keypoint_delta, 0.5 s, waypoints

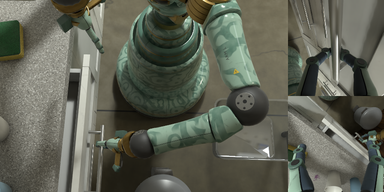R -127 615 318, 0 100 0, 68 0 -73, 83, tips 0 -49 96, 0 49 97. L -127 887 122, -70 71 8, -71 -70 9, 0, tips 0 4 97, 0 -2 96. Camera 1677, -1 96 29, 100 1 0

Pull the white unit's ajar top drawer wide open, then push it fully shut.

R502500500500499500500499500 L611499497500500500500500500t500472476i500532467
